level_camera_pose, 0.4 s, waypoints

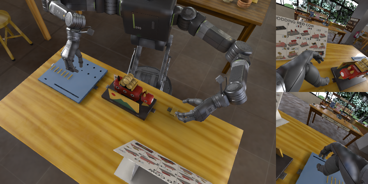R -293 744 636, 15 98 -14, -52 -4 -85, 22, tips 15 28 124, 23 65 125, 6 65 125, -10 40 66, -21 39 60. L 204 745 409, -69 60 40, 50 -2 87, 58, tips 15 -10 124, 24 -83 125, 6 -83 125, -10 -40 66, -22 -39 60. Base. Camera 900, 1 83 55, 100 -1 0
R427686409515598486448496415022t500500500i500500500m500500500r500500500l500500500 L551686352431560540550498587058t500500500i500500500m500500500r500500500l500500500 B500500500

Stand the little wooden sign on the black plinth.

done
